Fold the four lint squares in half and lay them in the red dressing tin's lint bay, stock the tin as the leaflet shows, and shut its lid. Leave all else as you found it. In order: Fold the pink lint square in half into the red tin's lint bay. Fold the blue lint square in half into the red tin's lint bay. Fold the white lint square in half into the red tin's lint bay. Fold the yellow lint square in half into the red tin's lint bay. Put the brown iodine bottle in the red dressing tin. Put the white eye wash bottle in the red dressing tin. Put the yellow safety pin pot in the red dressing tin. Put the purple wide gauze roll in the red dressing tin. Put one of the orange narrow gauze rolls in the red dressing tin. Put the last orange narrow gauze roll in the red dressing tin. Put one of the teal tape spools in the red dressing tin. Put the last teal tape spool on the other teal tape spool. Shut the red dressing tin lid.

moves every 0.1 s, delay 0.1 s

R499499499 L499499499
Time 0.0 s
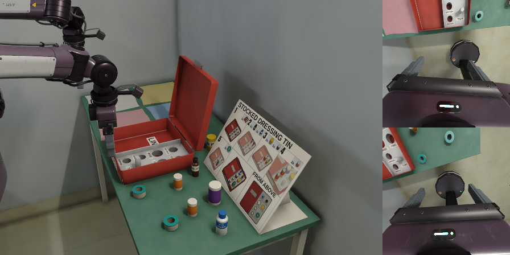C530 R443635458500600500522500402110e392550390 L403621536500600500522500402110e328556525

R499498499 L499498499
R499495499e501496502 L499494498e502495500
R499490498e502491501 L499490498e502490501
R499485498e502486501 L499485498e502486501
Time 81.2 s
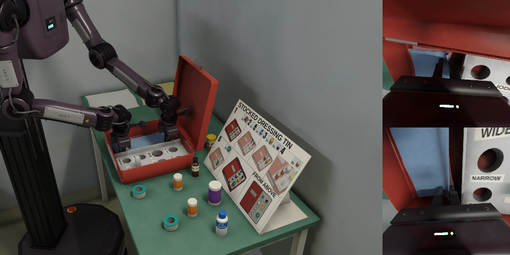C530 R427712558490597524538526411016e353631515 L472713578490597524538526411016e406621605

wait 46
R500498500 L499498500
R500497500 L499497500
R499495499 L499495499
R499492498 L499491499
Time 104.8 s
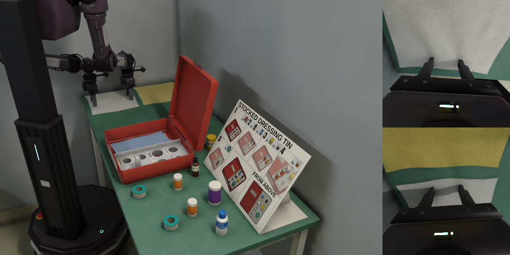C530 R412715700500600500540500408060e405631615 L366716680500600500540500408060e291631638

R500501500 L500501500
R500502500 L500502500
hold
hold
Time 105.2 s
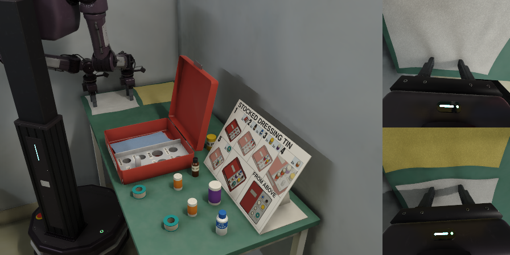C530 R412715701500600500540500408059e405631615 L366716680500600500540500408060e292631639

R500502499500500500493 L500502500500500500492
hold
hold
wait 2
R500502499 L499502499
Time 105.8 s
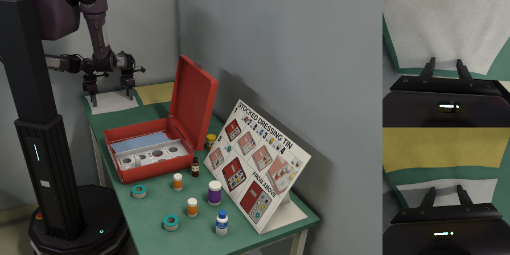C530 R412715701500600501540500408053e405631615 L366716681500600500540500408053e292631639

R500502499500501500493 L499502499500500500493
hold
hold
hold
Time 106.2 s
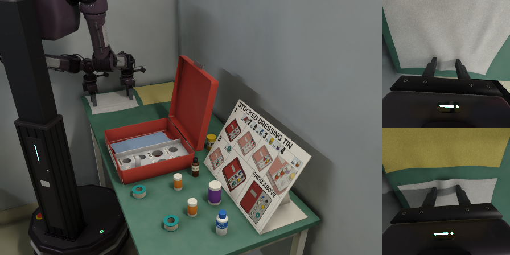C530 R412715701500600501540500408047e405631615 L366716680500600500540500408047e292631639

R500502498499500500493 L499502499500500500493
hold
hold
R500502498
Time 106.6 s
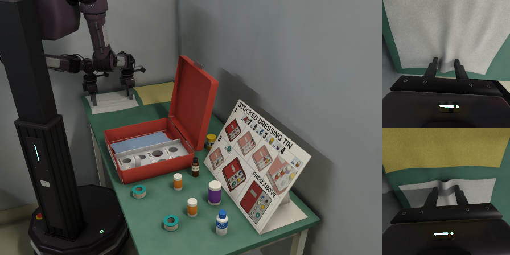C530 R412715701500600500540500408041e405631615 L366716681500600500540500408041e292631639

R500502498500500500493 L499502499500500500494
hold
hold
R500502498499500500494 L499502499500500500492
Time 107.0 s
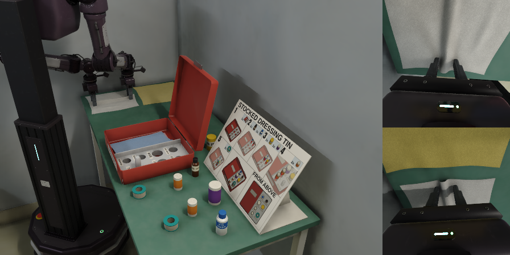C530 R412715701500600501540500408035e405631615 L366716681500600500540500408035e292631639

hold
hold
R500502497500500500493 L499502499500500500494
hold
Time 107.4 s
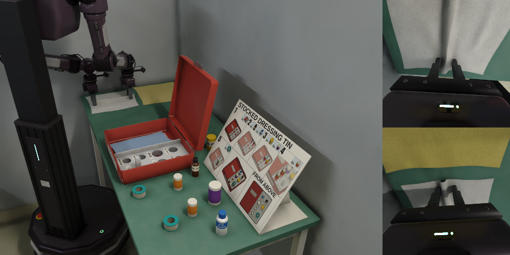C530 R412715701500600500540500408023e405631615 L366716681500600500540500408023e292631639

hold
R500502498499500500494 L499502499500500500492
hold
hold
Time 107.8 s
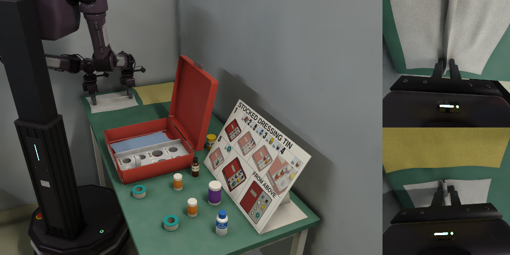C530 R412715701500600500540500408018e405631615 L366716681500600500540500408016e292631639

R500502498500500500493 L498502499500500500494
hold
hold
R500502497500500500494 L499502499500500500494
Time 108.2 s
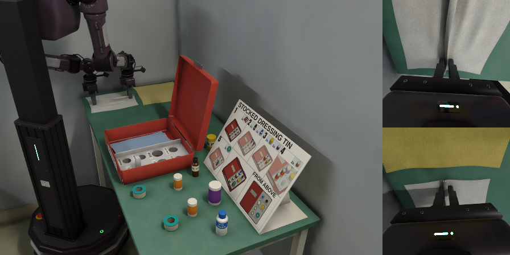C530 R412715701500600500540500408012e405631615 L366716681500600500540500408011e292631639

R500502497500500500494 L499502499500500500494
R500502498499500500495
R500502498499500500495
R500502498500500500495
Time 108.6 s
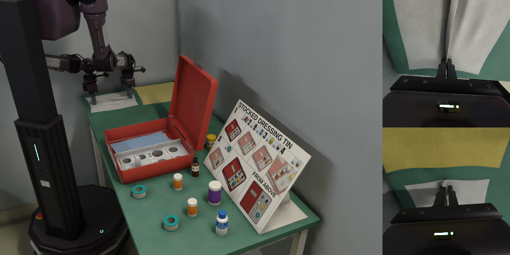C530 R412715701500600500540500408010e405631615 L366716681500600500540500408003e292631639

hold
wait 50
R500501498 L498501499
R500500498 L498500499
R500499498 L499499499
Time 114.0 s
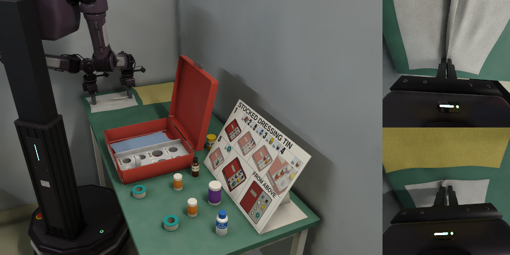C530 R412715701500600501540500408009e405631615 L366716681500600500540500408003e292631638

R500498498 L499498499
hold
R500498499 L499498499
R500497499 L499497499
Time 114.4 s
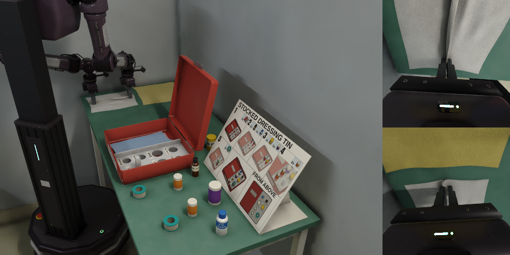C530 R412715701500600500540500408009e405631614 L366715681500600500540500408003e291631638

R499496500 L499496499
R499495500 L500495499
R499493499 L500494499
R500492499 L499492499
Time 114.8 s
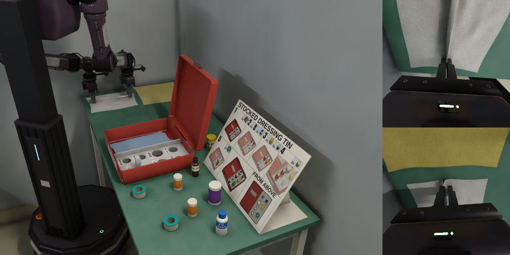C530 R412713701500600500540500408009e405631614 L366713681500600500540500408003e291631638

R500492499 L499492499
R500494499 L499495499
hold
hold
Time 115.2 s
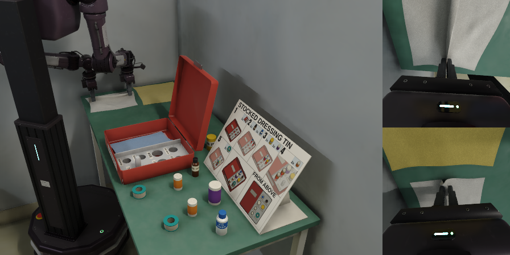C530 R412711701500600500540500408009e405631613 L366711680500600500540500408003e290631637

hold
hold
Le498500509
Le497500515
L499500500e498499516
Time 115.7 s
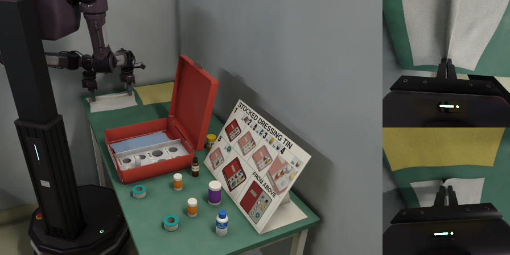C530 R412710701500600500540500408009e405631613 L366711680500600500540500408003e289631641

Le499499515
Le500499516
Le500499518
L500499499e501498519
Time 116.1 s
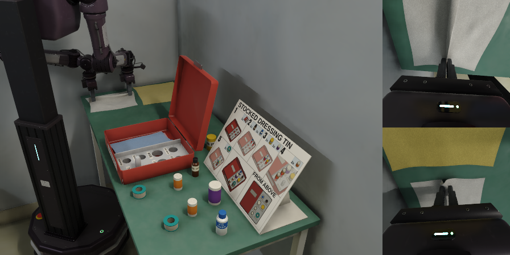C530 R412711701500600500540500408009e405631613 L366711680500600500540500408003e288631648

Le502497521
Le503496523
Le503495524
Le503493525
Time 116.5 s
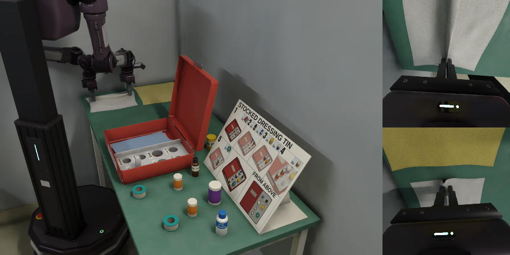C530 R412711701500600500540500408009e405631613 L366711681500600500540500408003e288629658

Le504492527
Le505490529
Le506488529
Le507487529
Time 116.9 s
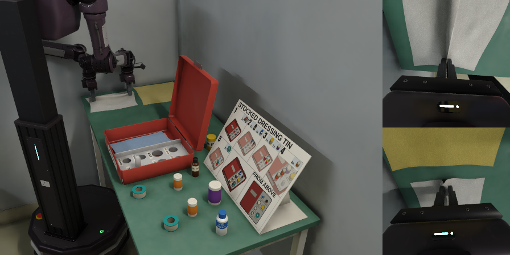C530 R412711701500600500540500408009e405631613 L366711681500600500540500409003e290624670

Le508486529
L500501499
hold
hold
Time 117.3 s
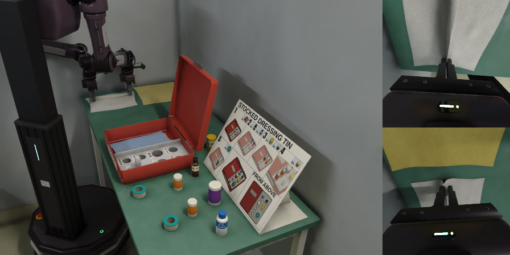C530 R412711701500600500540500408009e405631613 L366711680500600500540500408003e290624670

hold
hold
Le500502495
L500499499e498507484
Le498510475
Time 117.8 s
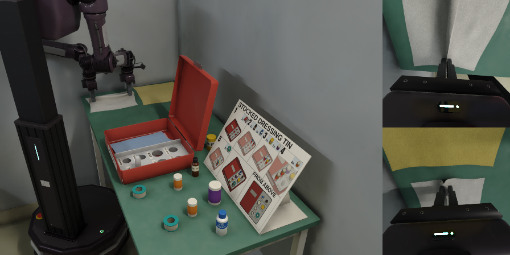C530 R412711701500600500540500408009e405631613 L366711680500600500540500408003e290626667

Le498509472
Le498508473
Le499506475
Le499505476
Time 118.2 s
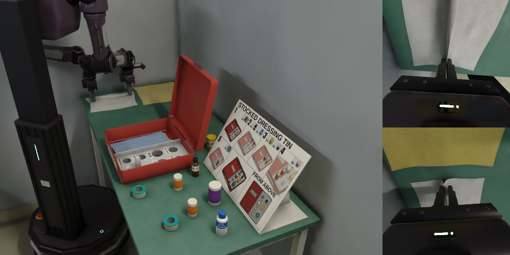C530 R412711700500600500540500408009e405631613 L366711680500600500540500408003e289629655

Le499504478
Le500503482
hold
hold
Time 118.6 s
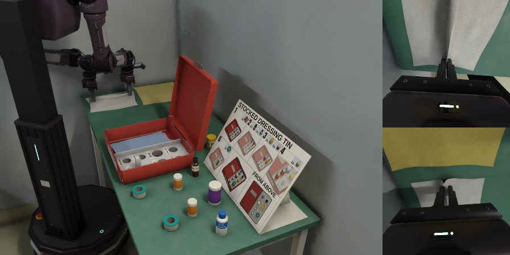C530 R412711701500600500540500408009e405631613 L366711680500600499540499409003e288631647

hold
R500495499 L499495500
R500489499 L499489500
R500483499 L499483499
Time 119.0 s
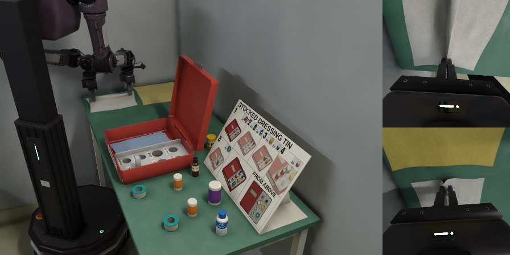C530 R412709701500600500540500408009e404631612 L366710680500600500540500408003e288631646

R499479499 L500479499
R499478499 L500477499
R500478499 L500477499
R500478499 L499478500
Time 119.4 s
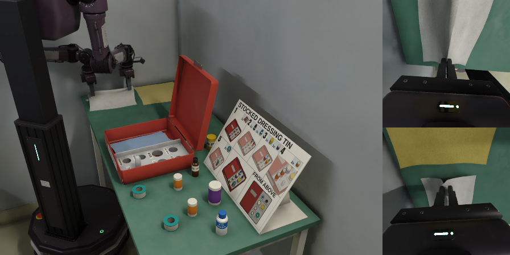C530 R412700701500600501540500408009e404631610 L366700680500600500540500409003e289631641

R500478499 L499478500
R500480500 L499480500
R499484500 L499483499
R499488499 L499487499
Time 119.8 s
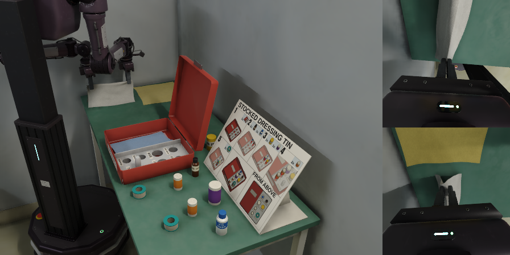C530 R412691700500600500540500408009e404631610 L366691680500600500540500409003e292631635

R499491499 L500492499
R500495499 L500495500
hold
hold
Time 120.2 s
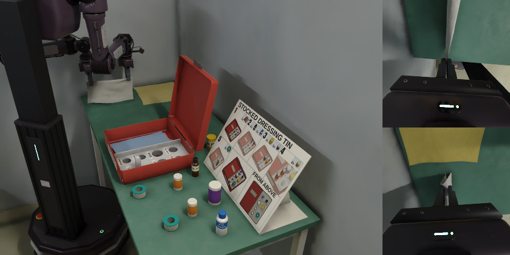C530 R412688700500600500540500408009e404631610 L366688680500600500540500408003e293631634

R499499500
L499500499
hold
hold
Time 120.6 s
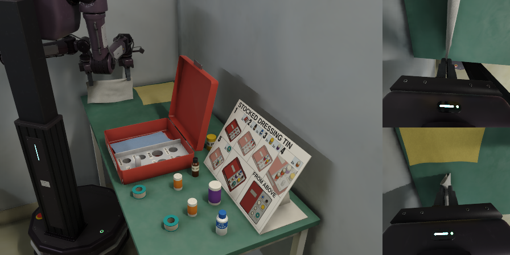C530 R412688701500600500540500408009e404631610 L366688680500600500540500408003e293631634

hold
R500499499 L499499499
R500494499e499494502 L499494499e500494502
R499487499e499487502 L500487499e500487502
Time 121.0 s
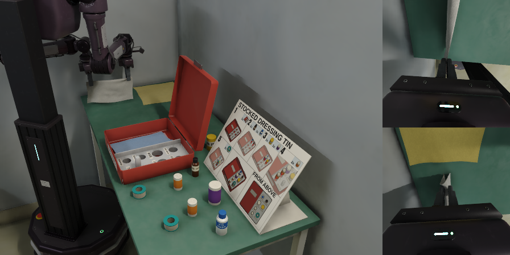C530 R412688700500600500540500408009e404630610 L366688680500600500540500408003e292630634

R499484499e500484502 L500484499e500484502
R500487499e500487502 L499488499e500487502
Re500494502 L499494499
hold
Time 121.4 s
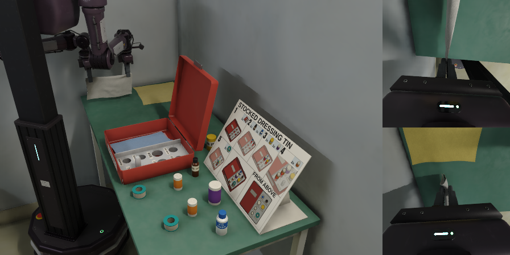C530 R412682700500600500540500408009e403625610 L366682680500600500540500408003e292625634

hold
R499498499500500500500
R499499499
hold
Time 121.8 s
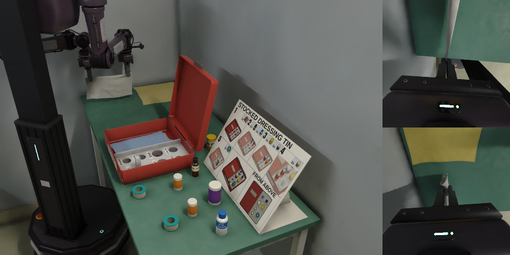C530 R412682700500600500540500408009e403625610 L366682680500600500540500408003e292625634

hold
hold
hold
hold
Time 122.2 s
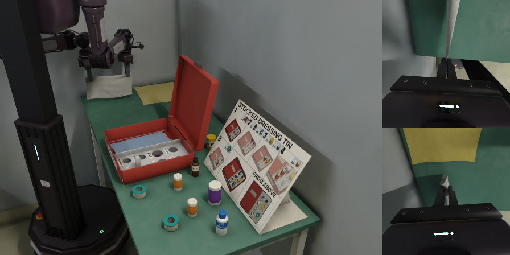C530 R412682700500600500540500408009e403625610 L366682680500600500540500408003e292625634

hold
hold
hold
hold
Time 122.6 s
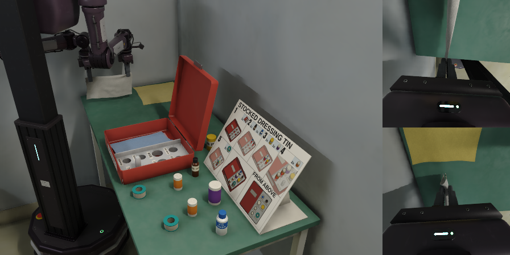C530 R412682700500600500540500408009e403625610 L366682680500600500540500408003e292625634

hold
hold
B498498498
B490492489
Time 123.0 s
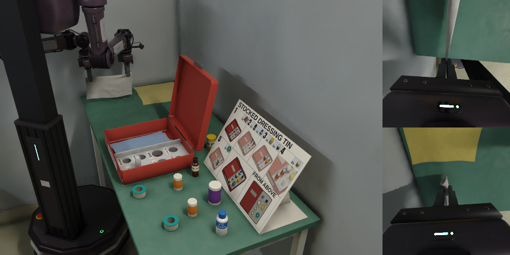C530 R412682700500600500540500408009e404625610 L366682680500600500540500408003e293625634

B478484477
B466476465
L503498493 B458471456
B454468451
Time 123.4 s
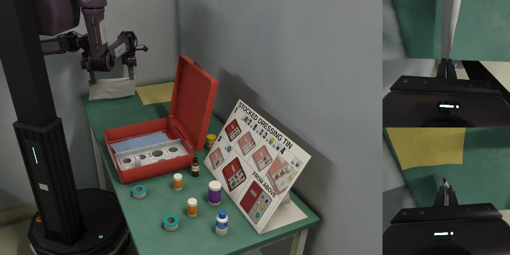C530 R424682682500600500532499405009e408625587 L376682666500600499533499405003e300625623

B454467451
B456469454
B463474460
B473481470
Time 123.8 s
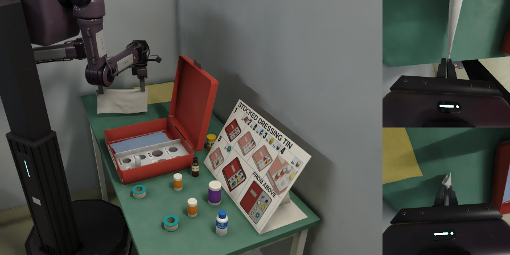C530 R442682644500600500518500402009e412625556 L392682635500600500518500402003e310625606

B485489483
hold
hold
hold
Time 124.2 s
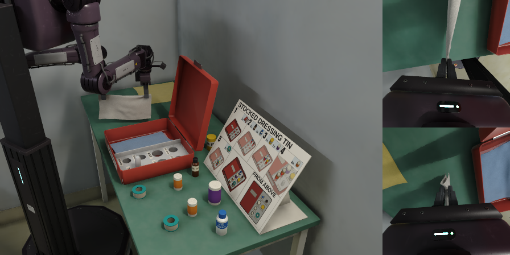C530 R445682634500600501514500401009e412625550 L395682627500600500514500401003e312625603

hold
hold
hold
hold
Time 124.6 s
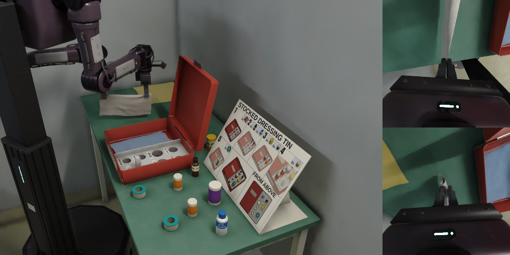C530 R445682635500600500514500401009e412625550 L395682628500600500514500401003e312625603

hold
hold
hold
hold
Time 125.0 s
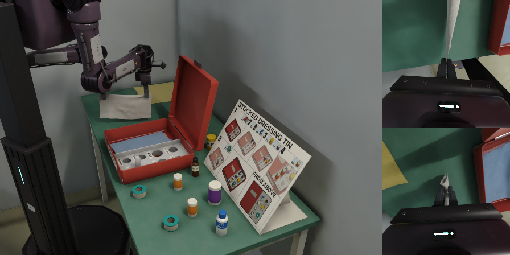C530 R445682635500600500514500401009e412625550 L395682628500600500514500401003e312625603

hold
hold
hold
hold
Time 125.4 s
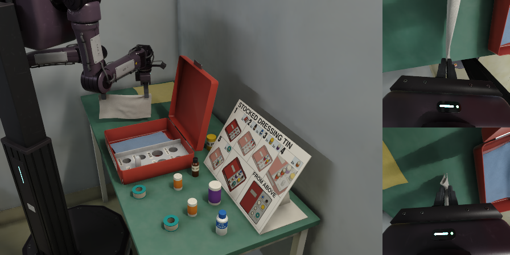C530 R445682634500600500514500401009e412625550 L395682628500600500514500401003e312625603

hold
hold
hold
R500496498500499500500 L500497496500499500500
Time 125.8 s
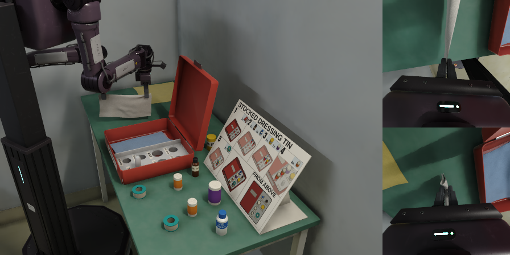C530 R445682635500600500514500401009e412625550 L395682628500600500514500401003e312625603

R501493498500497500500 L502494492500497500500
R502490498500495500500 L503490488500495500500
R502487498500493500500 L504487486500493500500
R502486498500492500500 L506486485500493500500
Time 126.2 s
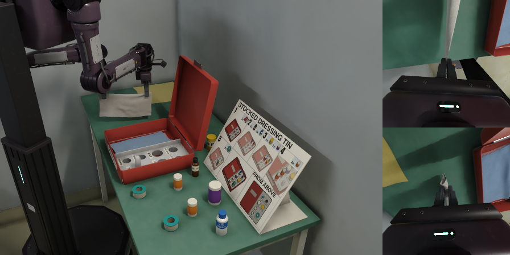C530 R446679634500600500520500402009e411625550 L397679624500600500520500402003e312625601

R503486497500492500500 L506486484500493500500
R503486497500493500500 L506486484500492500500
R502487497499493500500 L505487485500492500500
R501488498500493499500 L505488488500494500500
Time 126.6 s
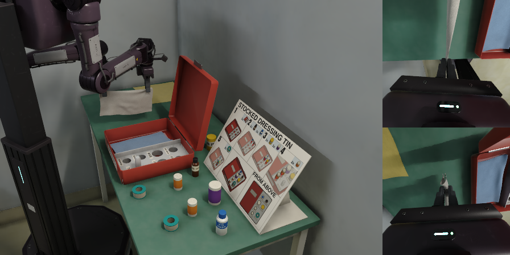C530 R448673633500600500531500405009e410625551 L400673617500600500531500405003e314625599

R500489499500494500500 L504490489500495500500
R500492499500496500500 L503493492500496500500
R500494499500497500500 L502495494500497500500
L501497496
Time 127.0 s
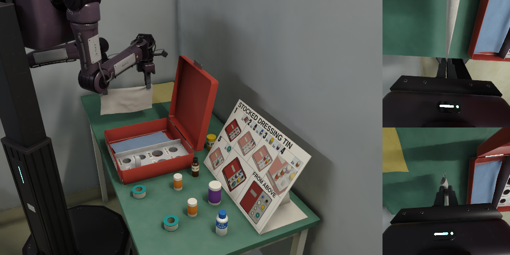C530 R448669633500600500539500408009e409625552 L402669613500600500538500408003e315625599

hold
hold
L498499500
hold
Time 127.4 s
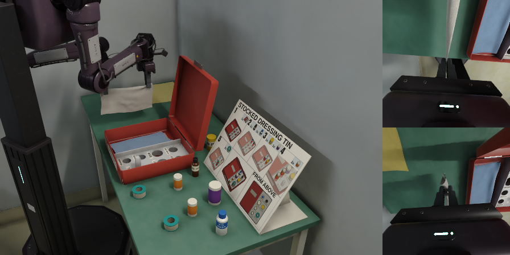C530 R448669633500600500539500408009e409625552 L402669613500600500539500408003e315625599

hold
hold
hold
R498499499
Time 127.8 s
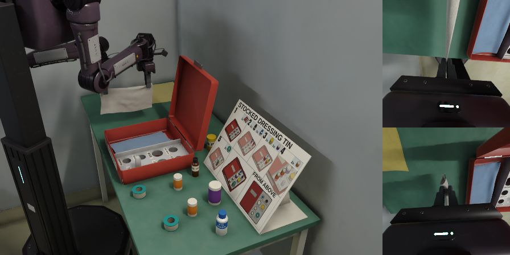C530 R448669633500600500539500408009e409625552 L402669613500600500539500408003e315625599

hold
hold
hold
hold
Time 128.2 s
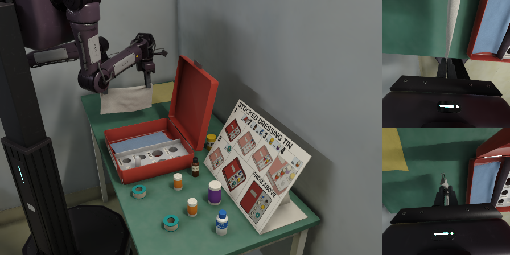C530 R448669632500600500539500408009e409625552 L402669613500600500539500408003e315625599

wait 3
B498497500
B492488500
B484477500
B477467500
